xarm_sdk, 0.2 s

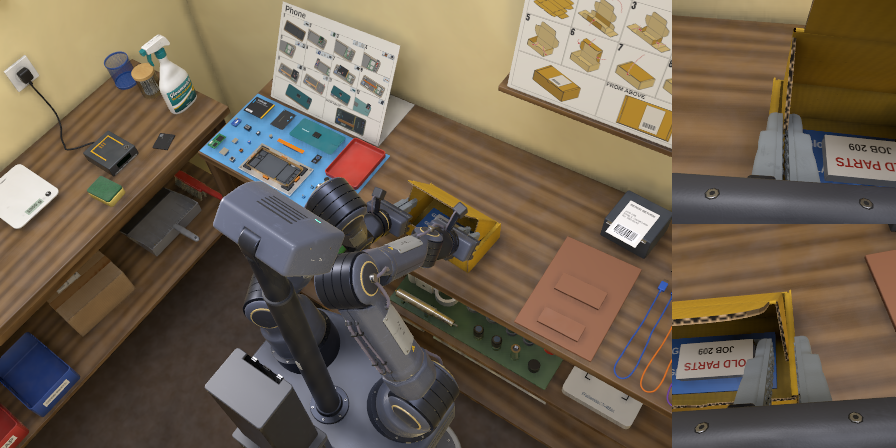R 465 -68 145, 74 -7 -67, -10 -100 0, 16. L 498 125 98, 91 -8 -41, -8 -100 1, 2. Base. Camera -317 -519 1511, 38 44 -81, 60 -79 -15
right.set_servo_cartesian([465.1, -67.5, 144.7, 180.0, -47.8, -5.4])
right.set_gripper_position(123)
left.set_servo_cartesian([498.4, 125.2, 97.7, 178.2, -65.8, -2.8])
left.set_gripper_position(15)
base.move(0.0, 0.0, 0.0)

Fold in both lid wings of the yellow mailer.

right.set_servo_cartesian([453.2, -76.5, 166.5, 176.4, -44.5, 3.2])
left.set_servo_cartesian([498.6, 125.3, 97.7, 178.5, -66.0, -2.9])
left.set_gripper_position(0)
